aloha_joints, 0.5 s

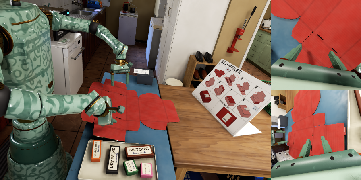R joints 84 61 -104 105 107 -32 37, 498 -206 93, 36 60 -72, 17 -80 -58, 35. L joints 84 38 -96 90 108 -80 16, 510 166 69, 7 -17 -98, -86 -51 3, 92. Torso joints 406. Base. Camera 522 -878 628, 8 86 -50, 99 -2 12
[1.472, 0.659, -1.680, 1.570, 1.883, -1.397, 0.288, 0.84, 1.465, 1.073, -1.809, 1.827, 1.875, -0.562, 0.642, 0.32, 0.406, 0.000, 0.000, 0.000]

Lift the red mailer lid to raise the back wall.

[1.305, 0.839, -1.578, 1.599, 1.919, -1.360, -0.466, 0.81, 1.254, 0.670, -1.514, 1.132, 2.223, -0.649, 0.220, 0.45, 0.406, 0.000, 0.000, 0.000]
